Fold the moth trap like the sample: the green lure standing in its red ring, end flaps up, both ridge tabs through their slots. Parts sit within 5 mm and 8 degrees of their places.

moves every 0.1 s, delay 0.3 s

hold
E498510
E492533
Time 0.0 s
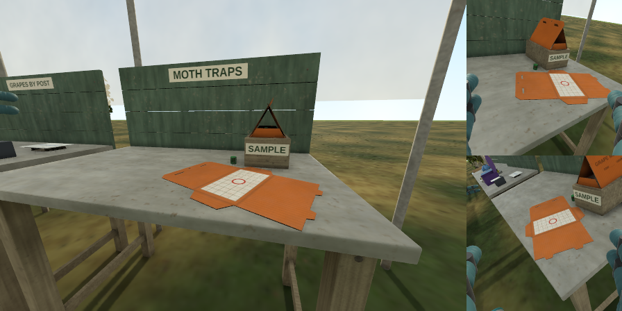C513 R582483293425534556565526571126t500425646i512574647m488574647e635501196 L411492309572513568569492428126t500575645i512426647m488426647e392540225 E505513

E485558
E482570
E485559
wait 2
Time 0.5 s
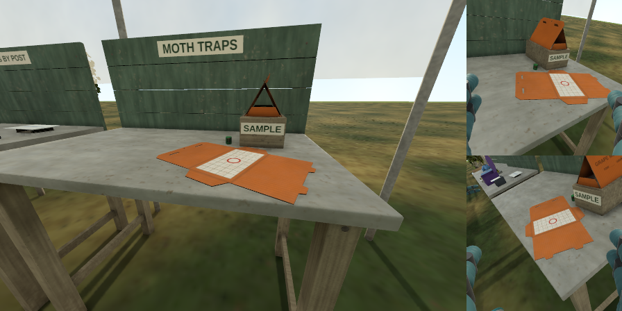C522 R580479296423534553563526573126t500425646i512574647m488574647e636497201 L408488306570513570571492430126t500575645i512426647m488426647e392536221 E502522

hold
hold
hold
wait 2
B500501500
B501503499
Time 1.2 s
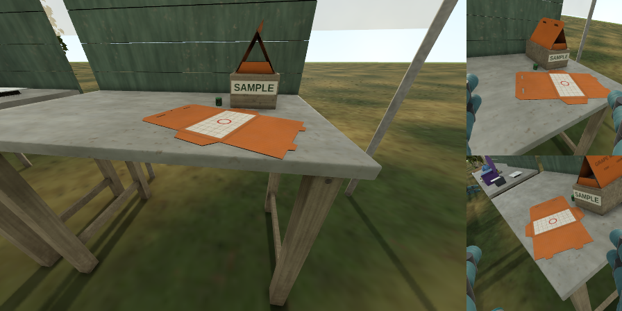C531 R577475300421534550560526576126t500425646i512574647m488574647e637494207 L405485302567513573574492433126t500575645i512426647m488426647e393533217 E500532

B503506497
B505510495
B506514494
B508517493
B509520492
B510523490
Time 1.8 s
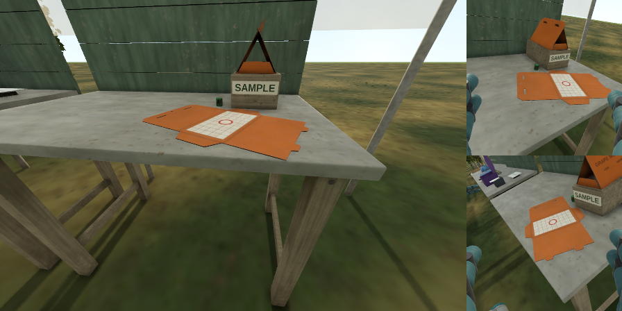C531 R577475300421534550560527576126t500425646i512574647m488574647e637494208 L405484302567513573574492433126t500575645i512426647m488426647e393533217 E500532

B511525489
B513528488
B514530487
B515532486
B516534485
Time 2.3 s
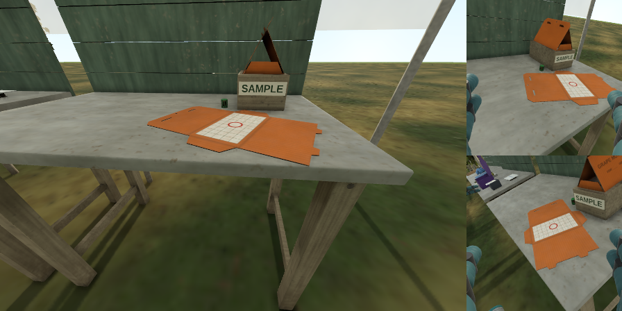C531 R577475300421534550560526576126t500425646i512574647m488574647e638494208 L405485302567513573574492433126t500575645i512426647m488426647e394533216 E500532

B516535485
B517537484
B517538484
B517538484
B518538484
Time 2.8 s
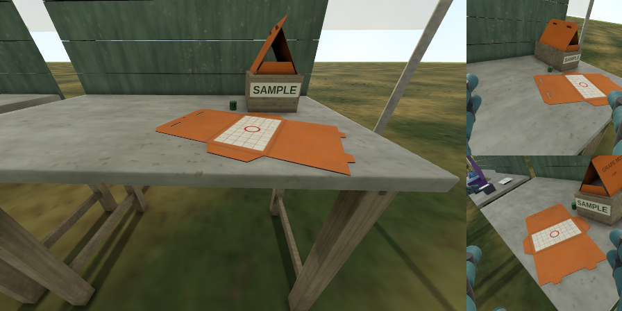C531 R577475300421534550560526576126t500425646i512574647m488574647e639494207 L405485302567513573574492433126t500575645i512426647m488426647e394533216 E500532

B518538483
B518538483
B517537484
B516536485
B516535485
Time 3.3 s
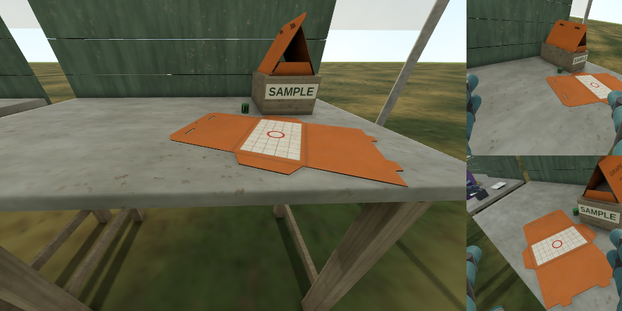C531 R577475300421534550560527576126t500425646i512574647m488574647e639494207 L405485302567513573574492433126t500575645i512426647m488426647e394533216 E500532

B515533485
B515532486
B514530487
B512527488
B511524490
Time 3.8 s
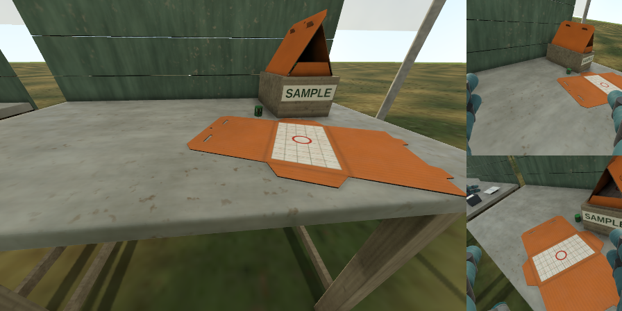C531 R577475300421534550560526576126t500425646i512574647m488574647e639494207 L405485302567513573574492433126t500575645i512426647m488426647e394533216 E500532

B510522491
B509519492
B507516493
B505513494
B504509496
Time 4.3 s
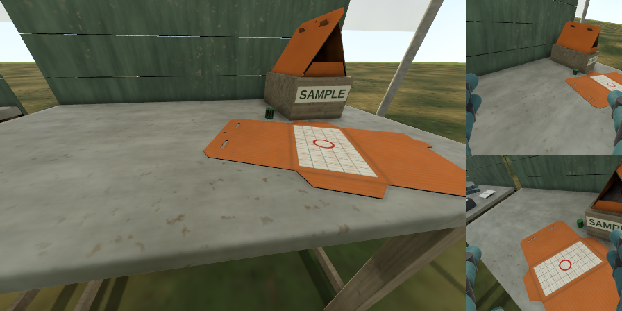C531 R577475300421534550560526576126t500425646i512574647m488574647e638494207 L405485302567513573574492433126t500575645i512426647m488426647e394533217 E500532

B503506498
hold
hold
hold
hold
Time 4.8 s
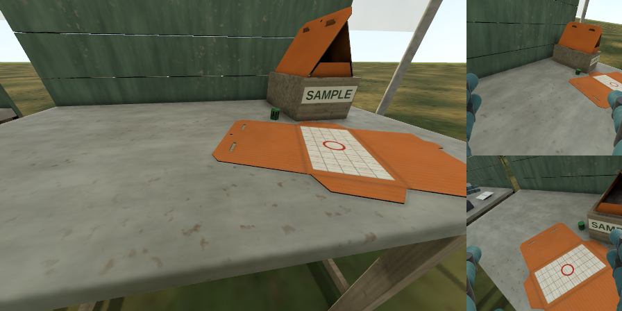C531 R577475300421535550560526576126t500425646i512574647m488574647e637494207 L405485302567513573574492433126t500575645i512426647m488426647e393533217 E500532

hold
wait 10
Rt500496498i500504498m500504498
Rt500487492i500514493m500514493
Rt500479486i500522487m500522487
Rt500478483i500524484m500524484
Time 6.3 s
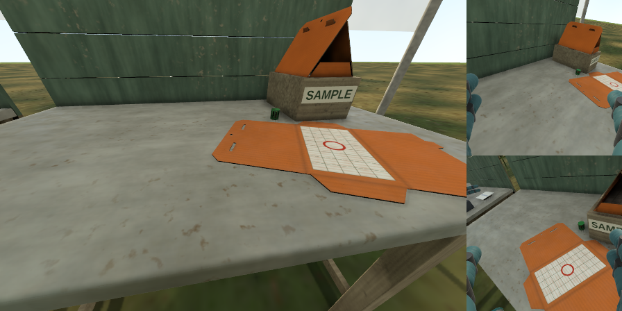C531 R577475300421534550560526576126t500425646i512574647m488574647e637494208 L405485302567513573574492433126t500575645i512426647m488426647e393533217 E500532

Rt500485487
Rt500492492
hold
hold
R500502501 L505497503t500497500i500504500m500504500
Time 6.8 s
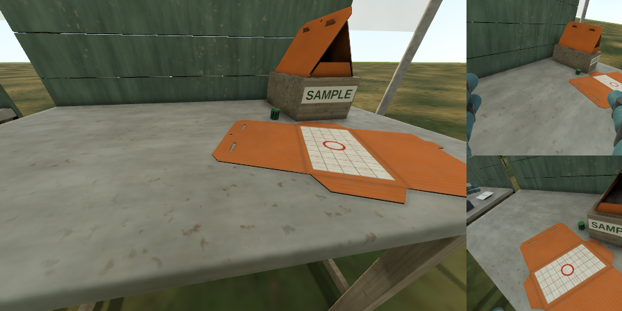C531 R577475300421534550560526576126t500401629i512599632m488599632e637494208 L405485302567513573574492433126t500575645i512426647m488426647e393533217 E500532

R500504501500500499500 L510493507499500501500t500488500i500512500m500512500
R500506502501500498500 L518487513498500503500t500488500i500512500m500512500
R500508503501500498500 L526483518497500504500t500490500i500511500m500511500
R501511504501500498500 L534481522496500505500t500493500i500511500m500511500
R501513505501500497500 L540482525496500505500t500494500i500511500m500511500
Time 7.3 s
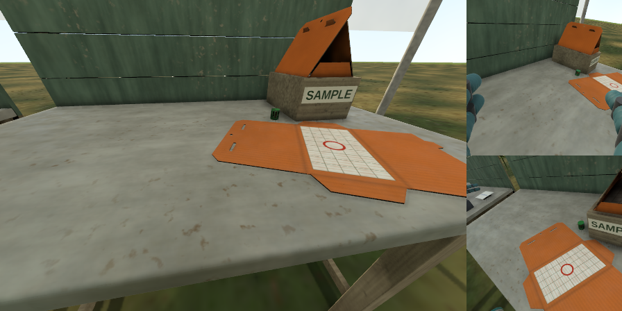C531 R577476300421535550560526576126t500399626i512602629m488602629e637494208 L407483304567514573574492433122t500570646i512431647m488431647e392532219 E500532

R500515506501500496500 L544486526496501505500t500495500i500511500m500511500
R500518506501500495500 L546490525496501505500t500494499i500511498m500511498e493480540
R501521507502500495500 L547495525496500505500t500493500i500511494m500511494e499483540
R501523508502500495500 L548500524496500505500t500492499i500512488m500512488e503484539
R500523508502500495500 L548505523497500505500t500491499i500513486m500513486e507487537
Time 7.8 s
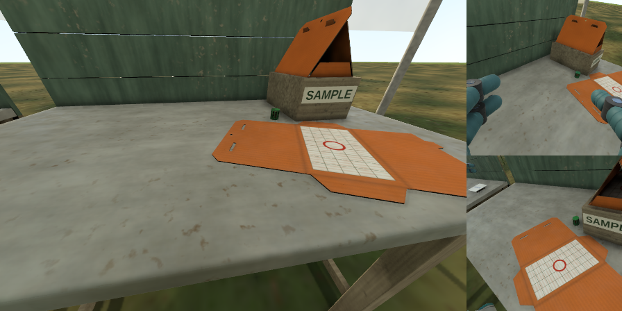C531 R577483302423538551561521576126t500399626i512602629m488602629e636495208 L427475316566525571574494433090t500557646i512449647m488449647e384523234 E500532

R500524508502500494500 L549510522497500505500t500491495i500510490m500510490e513490537
R501524508502500494500 L549513521497500504500t500491492i500503495m500503495e519493536
R501523509502500494500 L548515520497501504500t500490488i500502498m500502498e523496533
R500524509502500494500 L548518519497501504500t500489489e527499530
R500524508502500494500 L547520518497500504500t500490498i500505498m500505498e530501527
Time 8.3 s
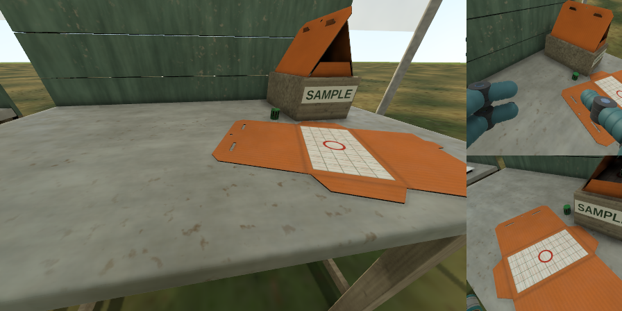C531 R577495307427544552562512577126t500399626i512602629m488602629e636497208 L453476329563536568574497433058t500545644i512469632m488469632e386514256 E500532

R501523507502501495500 L546523517497500504500t500504505i500501500m500501500e532503524
R501522506501501495500 L546524516497500503500t500503501e533504521
R500522506501500496500 L546525516497500503500t500500495i500498501m500498501e534505518
R500522506501500496500 L545526516498501503500t500496493e534505515
R501522505501500497500 L544528515498501503500t500495497i500504499m500504499e533505512
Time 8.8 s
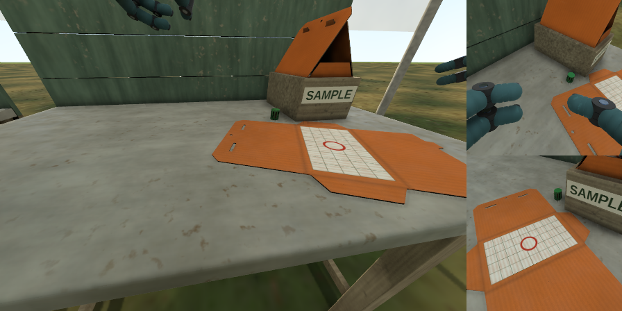C531 R578508311431549554563503578126t500399626i512602629m488602629e635499209 L479487340561545566574498433042t500532635i512473630m488473630e401514272 E500532

R501520503501500498500 L543528514498500503500t500490497i500509497m500509497e533504509
R500517502501500498500 L542528513498500503500t500498499i500501500m500501500e534503508
R500515502 L542530513498500503500t500502500i500496501m500496501e533503506
R501514501 L537532514498500502500e530504504
R500511500 L531530513499500502500e525504501
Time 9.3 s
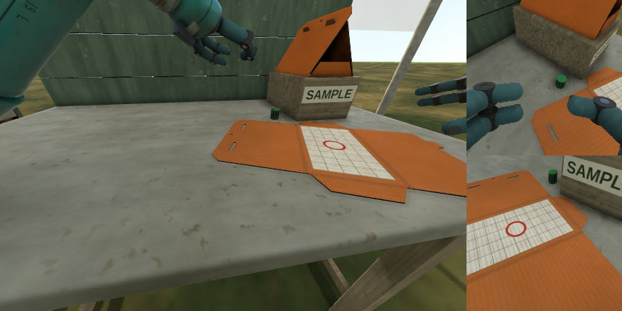C531 R578520314435552555563497578126t500399626i512602629m488602629e633502210 L503502348558552563574499432036t500528630i512475629m488475629e420516280 E500532

R500509500 L523528511
R500506500500500499500 L515524509
R500505500 L508519507
R500504500 L504512504
L502505502
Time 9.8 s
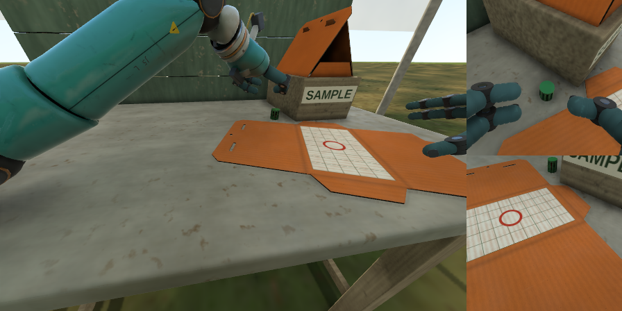C531 R578527314435553555563496578126t500399626i512602629m488602629e632505210 L522518355556556561574500432041t500530630i512471630m488471630e435518281 E500532

hold
hold
hold
Le495494505
Le485484512
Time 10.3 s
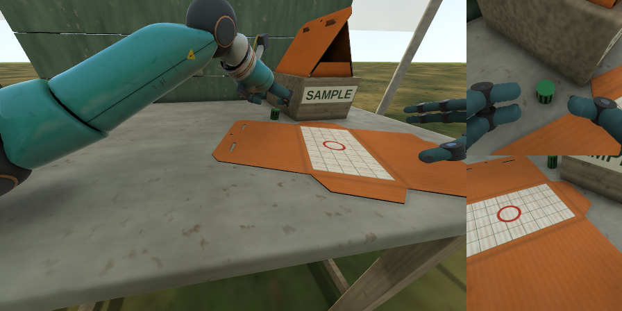C531 R578529314435553555563496578126t500399626i512602629m488602629e631506209 L525524357556556561574500432041t500530630i512471630m488471630e437519281 E500532

Le479476517
L499500501e479471518
Le482469517
Le484467516
Le487467515
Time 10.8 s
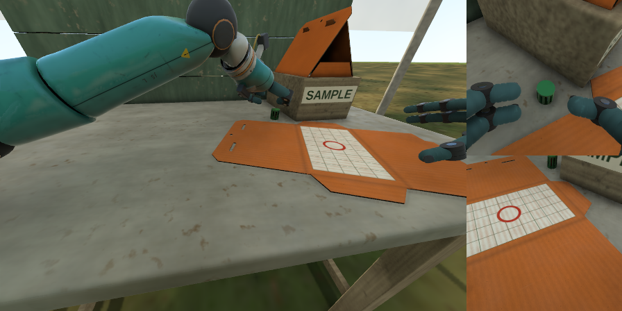C531 R578529314435553555563496578126t500399626i512602629m488602629e631506209 L525524358556556561574500433041t500530630i512471630m488471630e431513285 E500532

Le490467514
L500501500e492466513
Le495465512
L499500500e497466510
Le499473507
